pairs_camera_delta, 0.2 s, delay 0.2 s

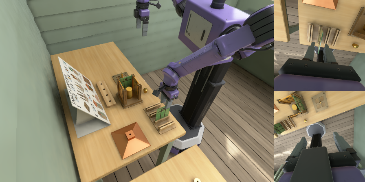R 28 -362 930, -2 69 72, -30 -69 66, 94. L 151 66 829, -3 70 72, -44 -65 62, 32. Base. Camera 806, 2 -69 -72

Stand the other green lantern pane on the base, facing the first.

R: position x=+0 y=+0 z=+0 | L: position x=+0 y=+23 z=+23 rotation rx=+0.0 ry=+0.0 rz=+0.0 | base forward=+0 left=+0 turn_left=+0.0
